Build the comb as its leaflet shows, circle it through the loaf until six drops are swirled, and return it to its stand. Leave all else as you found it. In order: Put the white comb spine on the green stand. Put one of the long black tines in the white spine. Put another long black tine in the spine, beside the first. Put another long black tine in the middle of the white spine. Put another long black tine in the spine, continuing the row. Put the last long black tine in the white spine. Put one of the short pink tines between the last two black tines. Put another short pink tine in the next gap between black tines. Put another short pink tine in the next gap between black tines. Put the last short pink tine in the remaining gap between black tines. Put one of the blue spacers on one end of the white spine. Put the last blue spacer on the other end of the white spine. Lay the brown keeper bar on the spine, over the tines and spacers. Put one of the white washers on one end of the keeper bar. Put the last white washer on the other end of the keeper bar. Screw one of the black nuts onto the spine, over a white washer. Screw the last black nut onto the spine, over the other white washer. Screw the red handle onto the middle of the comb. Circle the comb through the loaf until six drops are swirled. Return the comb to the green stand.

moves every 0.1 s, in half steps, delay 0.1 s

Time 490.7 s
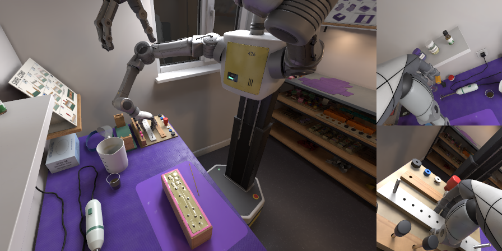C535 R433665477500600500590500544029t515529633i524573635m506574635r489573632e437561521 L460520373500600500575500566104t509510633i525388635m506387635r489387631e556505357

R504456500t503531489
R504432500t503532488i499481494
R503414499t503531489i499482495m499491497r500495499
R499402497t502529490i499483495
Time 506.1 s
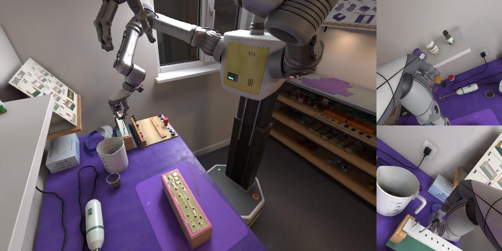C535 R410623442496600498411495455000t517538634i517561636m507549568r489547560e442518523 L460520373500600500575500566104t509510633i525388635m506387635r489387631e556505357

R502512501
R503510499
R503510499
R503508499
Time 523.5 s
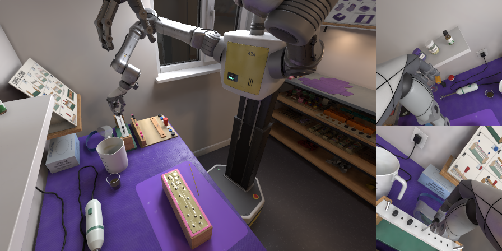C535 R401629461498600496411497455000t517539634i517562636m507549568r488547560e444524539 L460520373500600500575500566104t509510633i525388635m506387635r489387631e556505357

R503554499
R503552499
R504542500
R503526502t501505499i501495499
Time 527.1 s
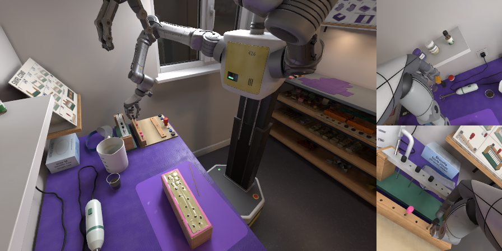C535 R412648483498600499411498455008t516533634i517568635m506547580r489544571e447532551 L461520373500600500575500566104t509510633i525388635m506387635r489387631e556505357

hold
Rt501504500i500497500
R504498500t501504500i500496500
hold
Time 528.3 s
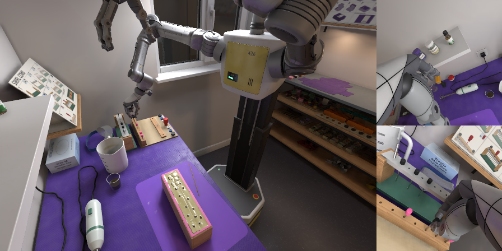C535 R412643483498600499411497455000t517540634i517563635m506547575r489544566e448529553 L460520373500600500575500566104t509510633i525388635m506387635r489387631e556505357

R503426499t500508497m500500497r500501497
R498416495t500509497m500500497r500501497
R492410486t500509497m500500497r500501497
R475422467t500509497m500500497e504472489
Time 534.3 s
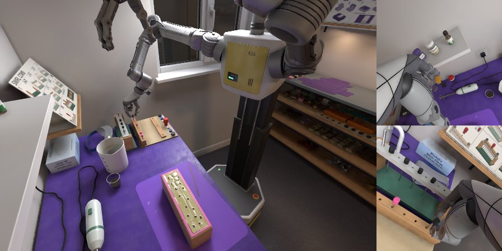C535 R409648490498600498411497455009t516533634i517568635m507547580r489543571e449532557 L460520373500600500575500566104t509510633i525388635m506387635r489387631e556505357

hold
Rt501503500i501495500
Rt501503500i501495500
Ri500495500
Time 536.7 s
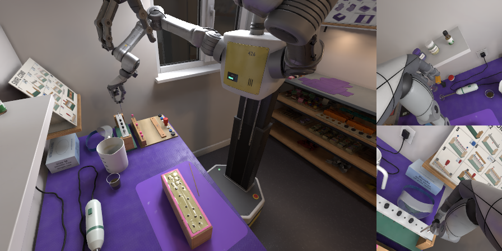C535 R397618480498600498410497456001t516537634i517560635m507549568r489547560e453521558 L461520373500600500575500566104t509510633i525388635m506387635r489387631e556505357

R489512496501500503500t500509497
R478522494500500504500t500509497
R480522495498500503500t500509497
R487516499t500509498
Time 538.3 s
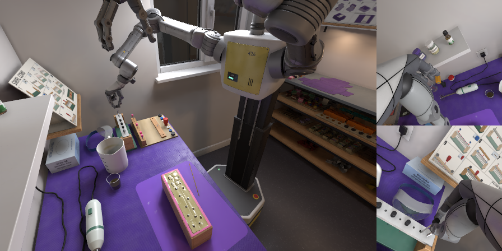C535 R392624479495600498411494456001t516537634i517560635m507549568r489547560e450523553 L460520373500600500575500566104t509510633i525388635m506387635r489387631e556505357

R520470502t500504499i501495499m500500501
R527474506t499503499i500496499m500499503r500499502
R532480504t499503499m500499504r500498503
R521488503t500504499i501496499
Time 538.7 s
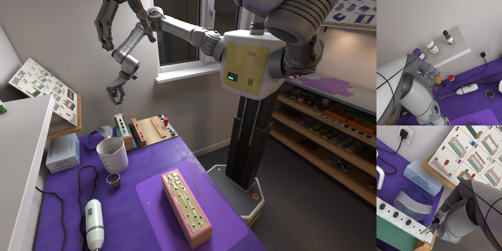C535 R396619479494600498411494456002t516536634i517561636m507548570r489546562e453522558 L461520373500600500575500566104t509510633i525388635m506387635r489387631e556505357

Rt500504499m500500502r500499502
Rt500504499m500500502
Rt499504499r500500501
R504498500t499504499
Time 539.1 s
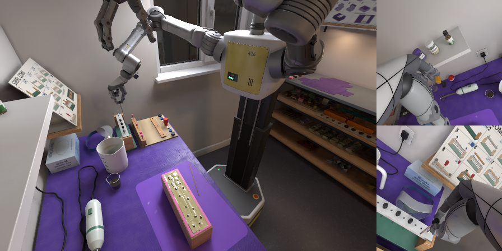C535 R397619479495600498411494456002t516536634i518561636m507548573r489545564e453521558 L460520373500600500575500566104t509510633i525388635m506387635r489387631e556505357

Rt499504499
R506496501t499504499
Rt499505499
R504498500
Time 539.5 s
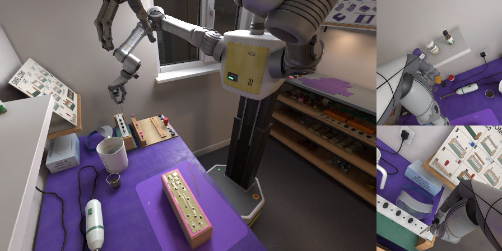C535 R397619480495600498411494455002t516536634i518561636m507548573r489545564e453521558 L460520373500600500575500566104t509510633i525388635m506387635r489387631e556505357

hold
hold
hold
R490508497498500503500
R476520493495500504500
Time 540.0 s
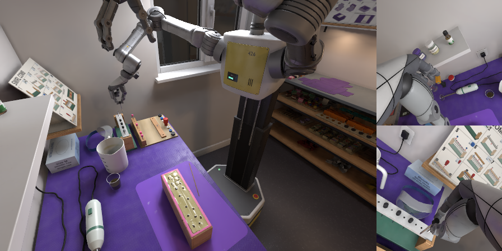C535 R396620480494600498411493456001t516537634i518561636m507548573r489545564e453522558 L460520373500600500575500566104t509510633i525388635m506387635r489387631e556505357

R476522493495500504500
R484518496t500505498i501495498
R495514497498500503500t499504499i500496499m500500499
R501512498t500504499
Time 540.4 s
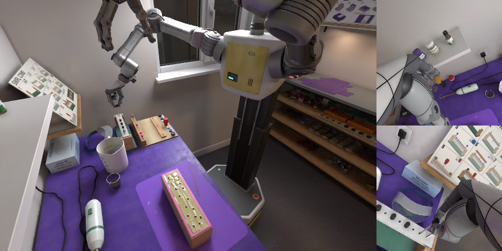C535 R391625478492600495411491456001t516537634i518561636m507548573r489545564e450524554 L460520373500600500575500566104t509510633i525388635m506387635r489387631e556505357

R504512500t500504499e491502483
R504512500t500504499i501496498m500500501
Rt500504499
R503502499t500503500i501497499
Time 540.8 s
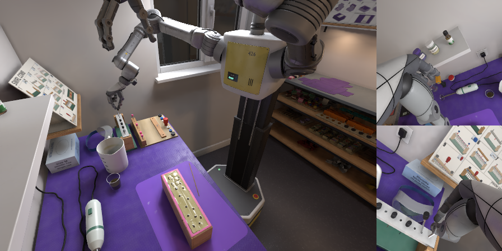C535 R392627478491600495411490456000t517540633i518556634m507548573r489545564e449525553 L461520373500600500575500566104t509510633i525388635m506387635r489387631e556505357

Rt500503500i500497500m500500499
Rt499498501i499502501m499499507r500499507
Rt500501501i500499501
R504496500t500503501i500499501
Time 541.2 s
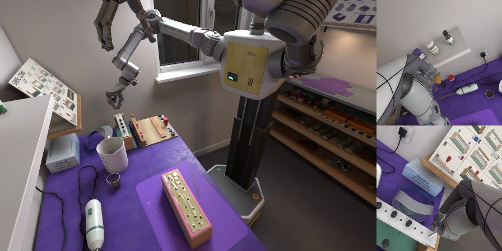C535 R391627478491600495411490456000t517540634i518557635m506547579r489544570e449525553 L460520373500600500575500566104t509510633i525388635m506387635r489387631e556505357

hold
Rt501505500
Rt501505498i501494498m500500499r500500499
Rt501508497i502491497m501500497r500500497
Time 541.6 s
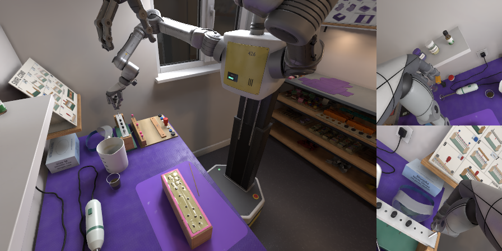C535 R391627478491600495411490456000t517543635i518556636m506547580r489544571e449525553 L460520373500600500575500566104t509510633i525388635m506387635r489387631e556505357

Rt501505498i501494498m501500496r500500497
R507498499500502500500
R513502501499510502500t500502499i500499499m499500500
R520506502501520503500t499496499i499506500m499500503r500500502
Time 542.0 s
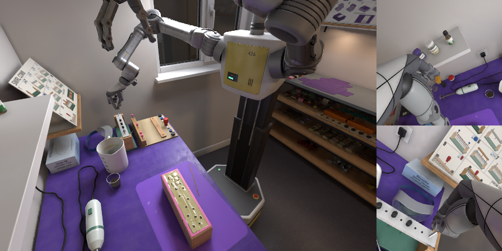C535 R392628478491599495410490458000t517543634i518556636m507547576r489544568e449525553 L460520373500600500575500566104t509510633i525388635m506387635r489387631e556505357

R527508501501530503500t499493500i499509500m500500504r500500503
R532508500500534504500i499508500
R534510501502536505500
R534510501502538505500
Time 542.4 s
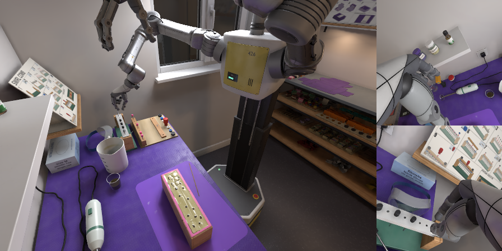C535 R398630479487599497403487481003t516536634i517564635m507547580r489544571e447527550 L460520373500600500575500566104t509510633i525388635m506387635r489387631e556505357

R534512501502538505500
R531512502502538505500
R530514501502538505500
R528516500503536504500e478518446
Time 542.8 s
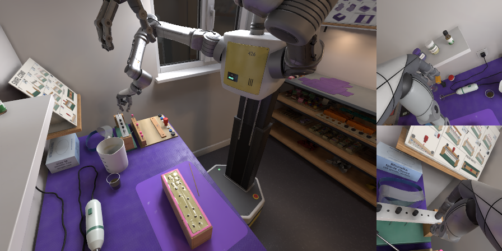C535 R404633479483599501402483509003t516536634i517565635m507547580r489544571e443531543 L460520373500600500575500566104t509510633i525388635m506387635r489387631e556505357

R524520498501530503500e480518443
R520528497501524503500e482524451
R514542496
R507554492502504501500
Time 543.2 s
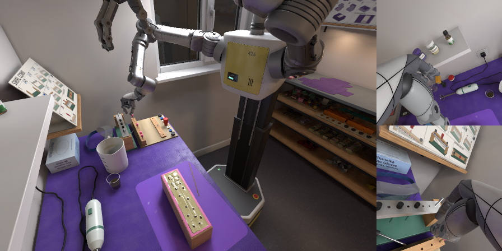C535 R407640479482598504405482526003t516536634i517565635m507547580r489544571e440536534 L460520373500600500575500566104t509510633i525388635m506387635r489387631e556505357

R502560492
R499558490
R498548492
R501536494
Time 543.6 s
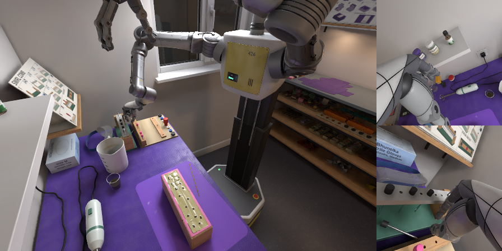C535 R407653477482598505405482526003t516536634i517565635m507547580r489544571e438544527 L460520373500600500575500566104t509510633i525388635m506387635r489387631e556505357

R502528497
R503524499
R505518503
R509512505
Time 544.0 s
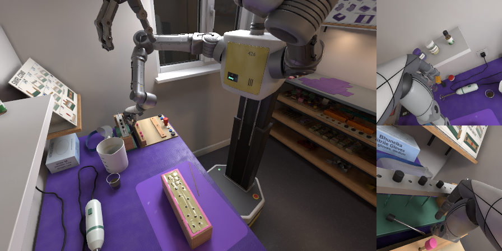C535 R407659477482598505405481526003t516537634i517565635m507547580r489544571e437549525 L460520373500600500575500566104t509510633i525388635m506387635r489387631e556505357

R513506505
R517502507
R520500509
R520500509t499494501
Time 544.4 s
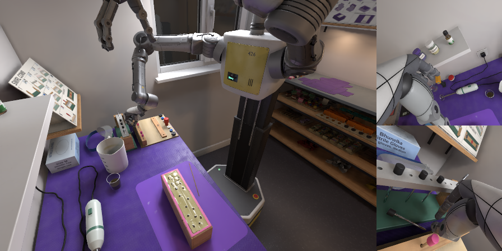C535 R409660478482598505405482526000t517540633i517565635m507547580r489544571e437549525 L460520373500600500575500566104t509510633i525388635m506387635r489387631e556505357

R518500508
R518500508t499493501
R520500509t499493502
R518498508
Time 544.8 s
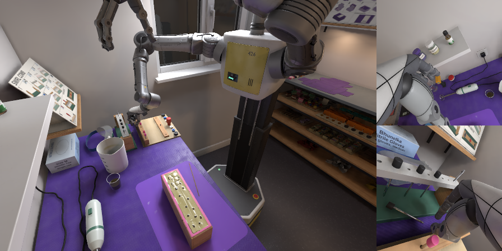C535 R412660479482598505405482526002t516537634i517565635m507547580r489544571e437549526 L460520373500600500575500566104t509510633i525388635m506387635r489387631e556505357

hold
hold
hold
R495496493
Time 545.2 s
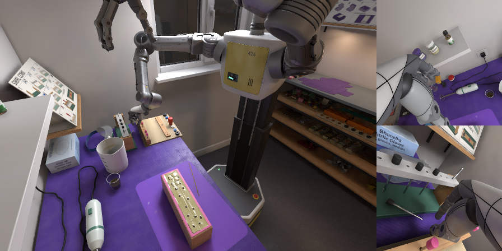C535 R413660480482598505405482526005t516535635i517565635m507547580r489544571e437549527 L460520373500600500575500566104t509510633i525388635m506387635r489387631e556505357

R485494482503500504500
R491496472507500513500t500501500
R502502464509500521500t501503499
R507506458511498525500
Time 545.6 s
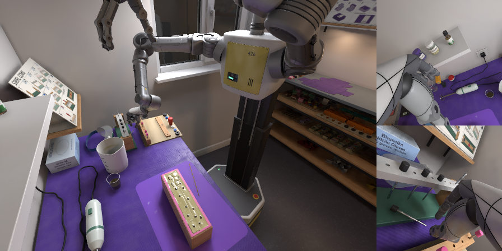C535 R411660475474596509407473526005t516534635i517565635m507547580r489544571e437552519 L460520373500600500575500566104t509510633i525388635m506387635r489387631e556505357

R511508456512498527500t500502499e500540415
R512506463511500525500t500501500
R510504471510500519500
R506502485505500512500
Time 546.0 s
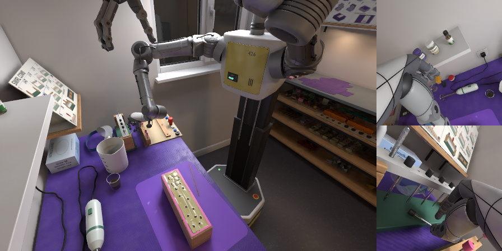C535 R412661467459590516413456522003t516536634i517565635m507547580r489544571e437560504 L460520372500600500575500566104t509510633i525388635m506387635r489387631e556505357

hold
hold
hold
hold
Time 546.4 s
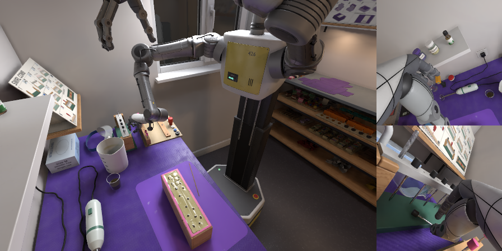C535 R411661467457589516414454522003t516536634i517565635m507547580r489544571e437561503 L460520373500600500575500566104t509510633i525388635m506387635r489387631e556505357

hold
hold
R501498498
hold
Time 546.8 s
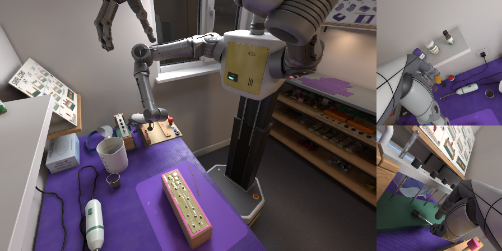C535 R411661466457589516414454522003t516536634i517565635m507547580r489544571e437561502 L460520373500600500575500566104t509510633i525388635m506387635r489387631e556505357

hold
hold
R496508503
R491520504
R493520505
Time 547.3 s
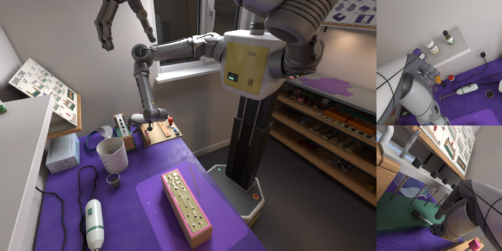C535 R410663467457589516414454522003t516536634i517565635m507547580r489544571e438562502 L460520373500600500575500566104t509510633i525388635m506387635r489387631e556505357

R495512504
R499504502
R503500499500500500500
hold
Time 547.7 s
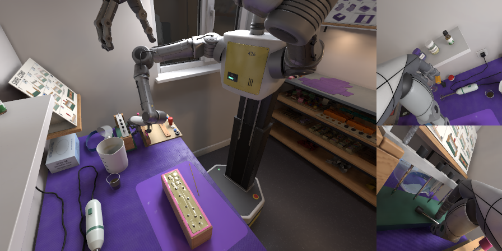C535 R409666467457589516414454522003t516536634i517565635m507547580r489544571e438564502 L460520373500600500575500566104t509510633i525388635m506387635r489387631e556505357

Rt501504500i500498500
Rt501505500i500496500
Rt501505500
Rt501505500i501494500
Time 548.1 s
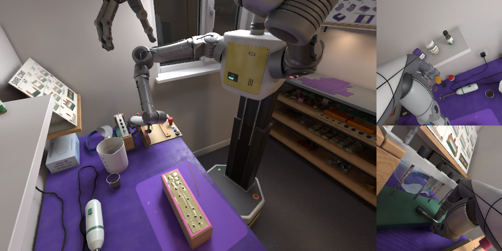C535 R409666467457589516414454522000t517540635i517564636m507547580r489544571e438564502 L460520373500600500575500566104t509510633i525388635m506387635r489387631e556505357

R502498501t500500499i501493500
Ri501492499
Rt501505499i501494498
Rt501510498i501491496m500500497r500500497
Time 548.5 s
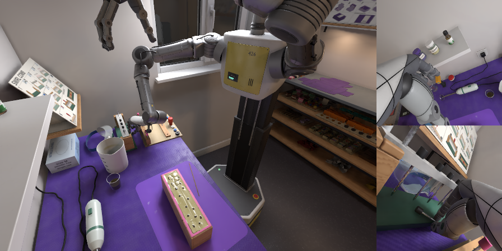C535 R409665467457589516414454522000t517539634i517560637m507547580r489544571e438564502 L460520373500600500575500566104t509510633i525388635m506387635r489387631e556505357

R504496500t501510498
R503490499t501509497m500500496r500500497
R503486499t501508497i501494498m500500497r500500497
R506480501t501506498i501497499m500500497r500500497
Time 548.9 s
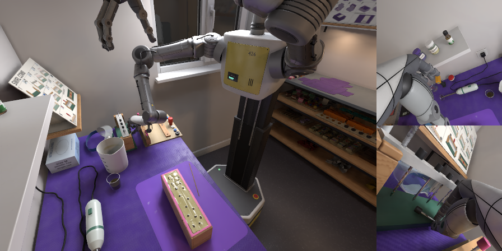C535 R409664467457589516414454522000t517542634i518558635m507547576r489544568e438562503 L460520373500600500575500566104t509510633i525388635m506387635r489387631e556505357

R510478503t500505499m500500497r500501497
R511478504t500504499
R511478504r500501500
R514478503
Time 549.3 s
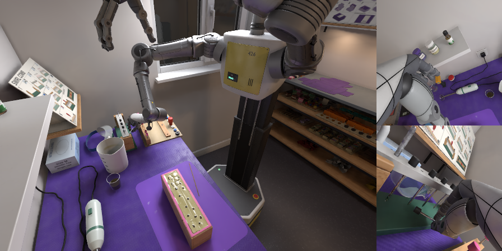C535 R411660468457589516414454522000t517542634i518559636m507547573r489545564e437559504 L460520373500600500575500566104t509510633i525388635m506387635r489387631e556505357

R511482501
R506490501
hold
hold
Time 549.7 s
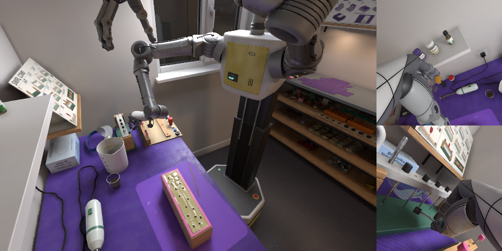C535 R412658468457589516414454522000t517542634i518559636m507547573r489545565e437558505 L460520373500600500575500566104t509510633i525388635m506387635r489387631e556505357

R511484501
R518468505
R521460507
R522460510e499466497 Le495506502
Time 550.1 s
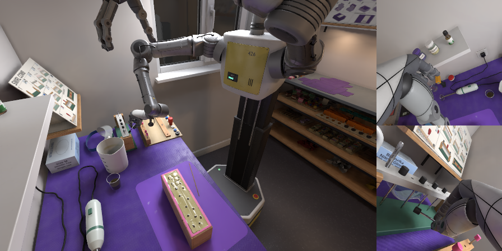C535 R414653469457589516414454522000t517542634i518559636m507547573r489545565e437554506 L460520373500600500575500566104t509510633i525388635m506387635r489387631e556505357

R524456514e500458488
R525454516t501506498i500495498e501458498
R529462518502496497500t501507498i500494498r500500499e500468516
R530472519503492490500i501493498m500501498r500500498e501470523
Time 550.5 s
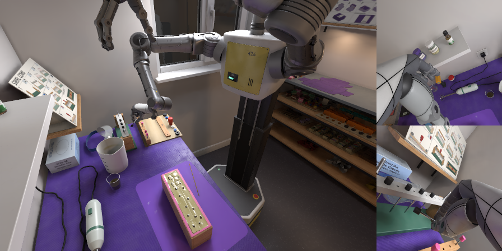C535 R419645472457589516414454521000t517543634i518559635m507547573r489545565e437545508 L460520373500600500575500566104t509510633i525388635m506387635r489387631e556506357

R529480521504484484500i501494498e502466533
R531488522507478479500i501493498
R534492521507474476500t501504499i501495499
R537494521507474476500t501505498i501495498e507472561
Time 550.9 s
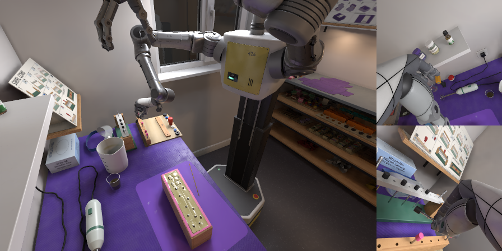C535 R425641477467593514406465507000t517543634i518559636m507548571r489545563e437537517 L460520373500600500575500566104t509510633i525388635m506387635r489387631e556505357

R538494522507474476500m500500501r500500501
R538496522507472476500
R535498520508472474500t501506498i501494498
R531502518505474475500t501507498m500500499r500500499
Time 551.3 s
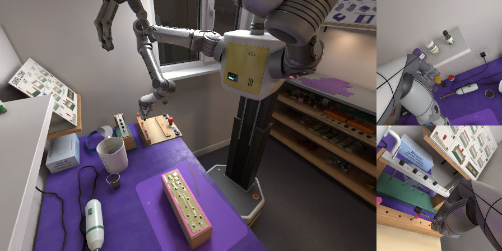C535 R433641481481597514403483486000t517543634i518559635m507548572r489545564e440531529 L460520373500600500575500566104t509510633i525388635m506387635r489387631e556505357

R526508515504478477500i501493498
R524514511504482481500m500500498
R518530508503490490500r500501499
R515546506
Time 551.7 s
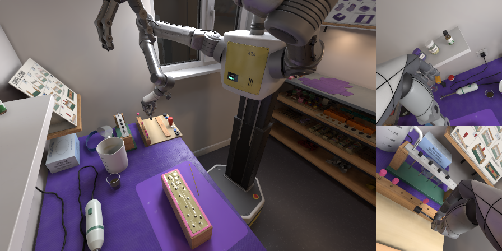C535 R439644484493599515404498471000t517543634i518559636m507548570r489545563e441530535 L460520373500600500575500566104t509510633i525388635m506387635r489387631e556505357

R510554503t501505499i501495499
R503554502t501504499i500496499m500500502r500499501
R503554502m500499502r500499502
R504550500m500499502e490540474
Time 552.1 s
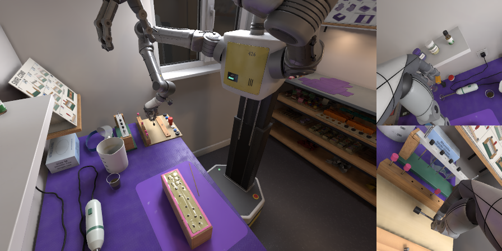C535 R440656485494599516405499470000t517543634i517559636m507548571r489545563e439540530 L460520373500600500575500566104t509510633i525388635m506387635r489387631e556505357

R504536500t501505499i501495498e492526477
R503522499t501506498i501494498e495518484
R503514499i501495498e497512489
R502512501t501505499i501496499
